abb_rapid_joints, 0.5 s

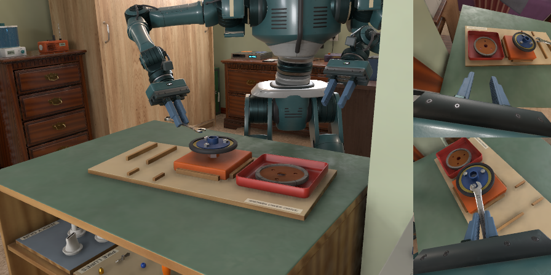R joints 41 87 -63 111 -80 34 -32, 437 -347 107, 45 43 -78, 69 -72 0, 12. L joints 48 43 -63 128 37 -67 -143, 445 57 158, 55 -45 -70, -64 -77 -1, 36. Torso joints 399. Base. Camera 1516 -156 396, -95 -11 -30, -10 99 -4
T_ROB_R: MoveAbsJ [41.1,87.0,-63.4,110.6,-79.6,34.5,-32.2], vmax, fine, tool0;
T_ROB_R: g_MoveTo 12.4;
T_ROB_L: MoveAbsJ [47.6,43.1,-63.1,127.8,36.8,-66.6,-143.1], vmax, fine, tool0;
T_ROB_L: g_MoveTo 36.0;
Set_torso [399.5];
Set_base [0.0,0.0,0.0];

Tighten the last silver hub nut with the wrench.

T_ROB_R: MoveAbsJ [41.3,87.0,-63.5,115.2,-91.7,33.3,-15.9], vmax, fine, tool0;
T_ROB_R: g_MoveTo 0.0;
